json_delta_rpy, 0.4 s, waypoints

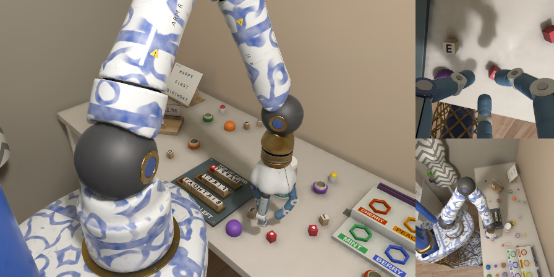R 307 -172 797, 0 0 -100, -55 -83 0, 28, tips 0 -22 147, 19 11 147, -19 11 146. Base. Camera -235 -273 1361, 75 34 -56, 42 -91 0

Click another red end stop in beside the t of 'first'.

{"arm": {"position": {"x": -10.6, "y": -11.0, "z": -7.6}, "rotation": {"roll": -0.3, "pitch": 0.3, "yaw": -0.2}, "thumb": {"thumb_x": 0.0, "thumb_y": -0.5, "thumb_z": 0.0}, "index": {"index_x": -0.2, "index_y": -0.2, "index_z": 0.0}, "middle": {"middle_x": 0.4, "middle_y": -0.5, "middle_z": 0.0}}}
